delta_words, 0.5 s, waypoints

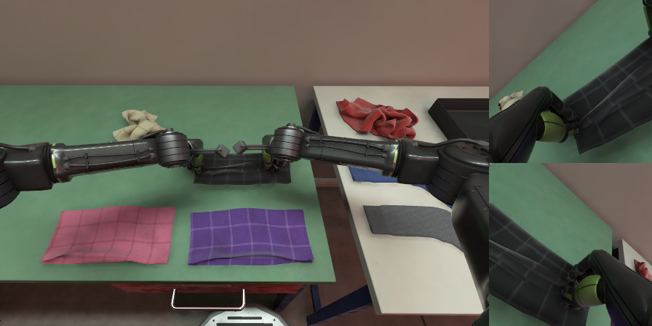R 71 563 442, -1 100 -1, -4 1 100, 0, tips 18 40 125, 22 53 126, 4 47 125, -13 47 122, -28 49 109. L -136 564 427, -1 100 -1, 1 -1 -100, 0, tips 15 -39 126, 22 -52 126, 4 -50 126, -13 -47 121, -28 -49 109. Base. Head 0 52. Camera 1403, 0 79 62, 100 0 0

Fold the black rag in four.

R right 1 open 64t497465500i498532500m500538501r500542500l499540500 L down 1 open 56t501529499i499469500m500466500r499465501l499464500 B500500500 E500500
